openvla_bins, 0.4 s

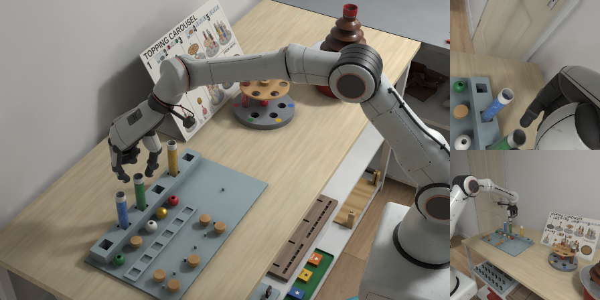R -222 60 1659, 1 75 66, -94 22 -24, 20, tips 21 37 177, 22 96 178, 9 62 105, -14 58 94, -31 56 85. Base. Camera 1290, 0 -76 -66

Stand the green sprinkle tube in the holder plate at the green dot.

128 136 134 128 128 128 39 128 128 128 128 128 128 128 128 128 128 128 128 128 128 128 128 128 128
